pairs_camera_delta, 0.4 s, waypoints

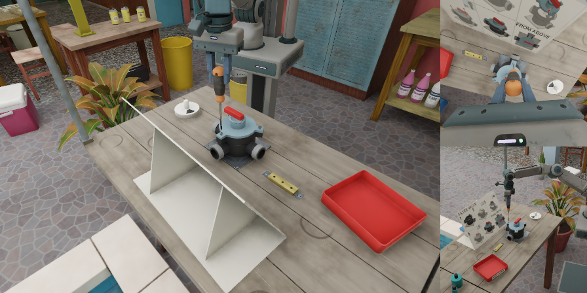R -1 -179 682, 3 76 65, -91 -25 34, 30. Camera 581, -3 -76 -65

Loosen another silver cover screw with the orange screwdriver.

position x=+0 y=+12 z=+11 rotation rx=-0.2 ry=-4.8 rz=-4.1 grip=-10
